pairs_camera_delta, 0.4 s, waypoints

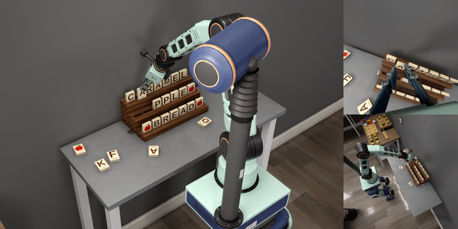R -108 -124 1820, -38 34 86, 35 -81 48, 26. Base. Camera 1245, 0 -78 -62

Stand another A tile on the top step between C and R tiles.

position x=-12 y=-18 z=+10 rotation rx=-7.4 ry=-7.5 rz=-35.4 grip=-1 | base forward=+0 left=+0 turn_left=+0.0
